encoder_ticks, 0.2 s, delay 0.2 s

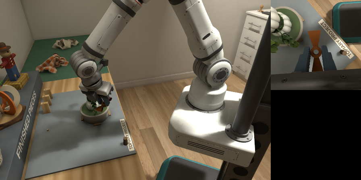R joints -40 25 113 -21 57 -39, 429 225 186, 2 -38 -93, -100 -4 0, 22. Torso joints 489. Base. Camera 41 760 668, 35 -76 -55, -91 -41 -2
1590,2335,3337,1811,2698,1609,22,489,0,0,2048

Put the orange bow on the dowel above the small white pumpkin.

1633,2213,3321,1775,2782,1403,18,489,0,0,2048
